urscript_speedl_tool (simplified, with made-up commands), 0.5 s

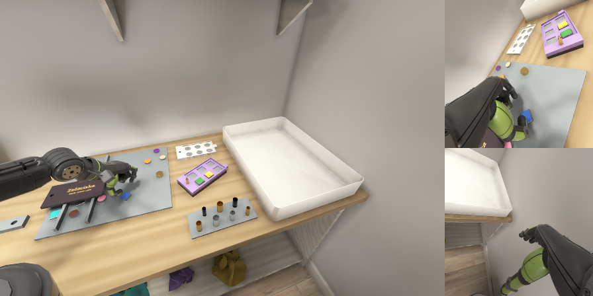R 418 302 126, 0 100 0, 39 0 92, 96, tips 15 -12 123, 21 106 124, 4 106 125, -13 107 122, -28 104 102. L -332 490 412, 0 100 -1, -33 -1 -95, 23, tips 17 -21 107, 17 -73 108, 7 -43 74, -10 -40 65, -22 -39 60. Base. Camera 545, 0 61 79, 100 0 0

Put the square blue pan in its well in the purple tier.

right: speedl(in_tool([0.000, 0.001, 0.000, 0.00, 0.00, 0.00]), a=5)
right: rq_move(0)
right: set_thumb([0.000, 0.000, 0.000])
right: set_index([0.000, 0.000, 0.000])
right: set_middle([0.000, 0.000, 0.000])
right: set_ring([0.000, 0.000, 0.000])
right: set_little([0.000, 0.000, 0.000])
left: speedl(in_tool([-0.021, 0.013, 0.057, 0.01, 0.01, -0.01]), a=5)
left: rq_move(195)
left: set_thumb([0.000, 0.000, 0.000])
left: set_index([0.000, 0.000, 0.000])
left: set_middle([0.000, 0.000, 0.000])
left: set_ring([0.000, 0.000, 0.000])
left: set_little([0.000, 0.000, 0.000])
set_base([0.000, 0.000, 0.000])
